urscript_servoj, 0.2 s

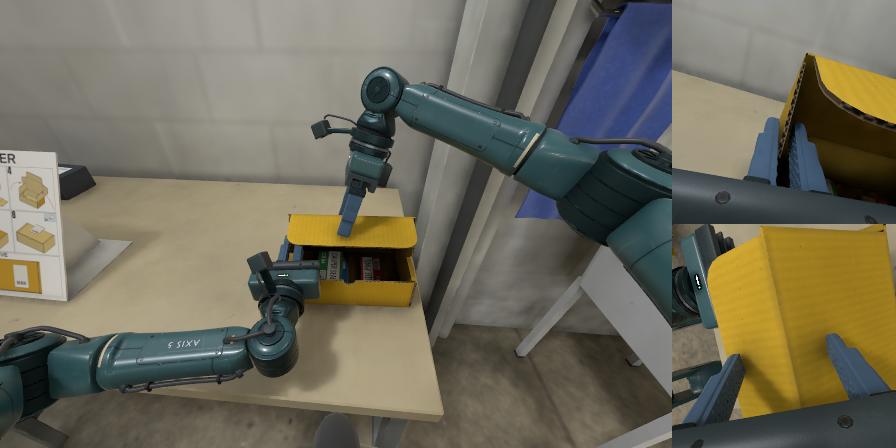R joints 93 16 -80 68 109 -96 -30, 501 -15 187, -22 28 -93, 97 -4 -24, 75. L joints 51 33 -86 119 -38 -85 92, 513 84 123, 100 0 1, 0 -100 5, 11. Torso joints 325. Base. Head 0 37. Camera 116 0 467, 80 0 -60, 0 -100 0
servoj([1.6279, 0.2763, -1.3902, 1.1892, 1.9078, -1.6751, -0.5256]) # right
rq_move(82) # right
servoj([0.8835, 0.5728, -1.4933, 2.0755, -0.6604, -1.4793, 1.6071]) # left
rq_move(229) # left
set_torso([0.325])
set_base([0.000, 0.000, 0.0000])
set_head([0.0017, 0.6470])

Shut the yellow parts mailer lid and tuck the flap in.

servoj([1.6263, 0.2714, -1.3937, 1.1810, 1.9082, -1.6809, -0.5267]) # right
servoj([0.8923, 0.5877, -1.4899, 2.0894, -0.6401, -1.4589, 1.5952]) # left
rq_move(204) # left
set_base([0.000, 0.000, -0.0003])
